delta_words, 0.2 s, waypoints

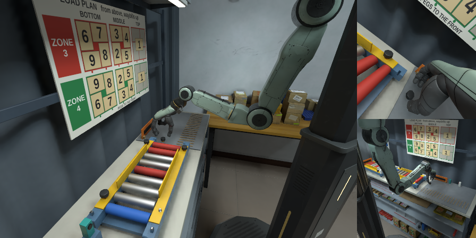R -79 466 839, 0 100 0, -97 0 25, 50, tips 19 21 149, 31 91 150, 8 91 150, -13 49 80. Base. Camera 1385, 1 41 91, 100 -2 0

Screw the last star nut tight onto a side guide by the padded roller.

R left 1 down 21 near 1 tipaway 0 close 19t500511500i500490500m500489500r500500500
